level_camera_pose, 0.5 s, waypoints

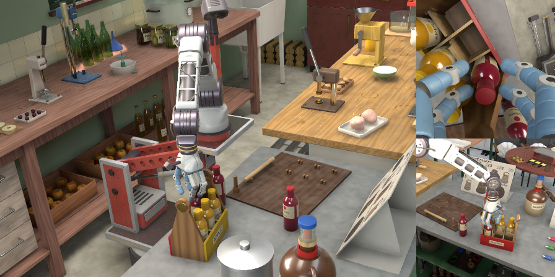R -137 949 1530, -4 100 -4, -62 0 79, 37, tips 18 -27 146, 18 26 147, -18 25 147, -18 -25 147. Base. Camera 1110, -4 44 90, 100 8 0
R466737632496600496438500579037t500500500i500500500m500500500r500500500 B500500500

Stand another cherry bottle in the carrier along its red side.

R467713631499600490425506566040t500499501i500501500m500502500r500499500
